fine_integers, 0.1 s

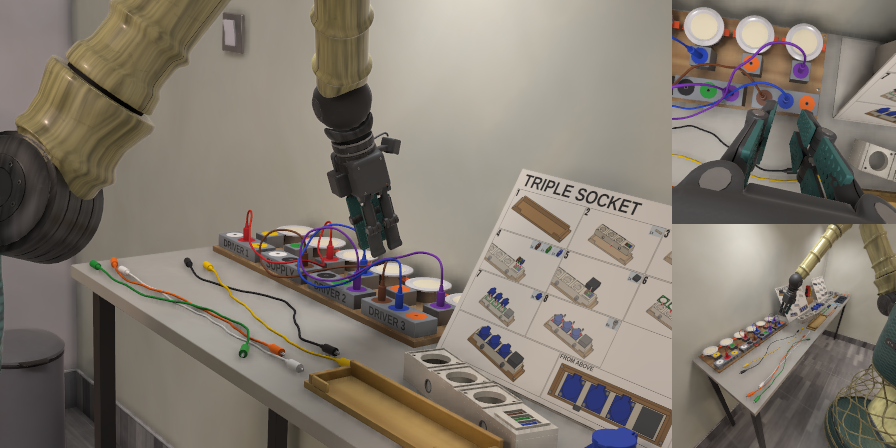R 662 -437 999, 29 -19 -94, -68 -73 -6, 28. Camera -924 -935 1422, 91 33 -24, 35 -94 4
66224,-43687,99898,28059,-11214,5380,2791

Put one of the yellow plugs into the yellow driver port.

66225,-42420,104959,27995,-13450,4529,2791
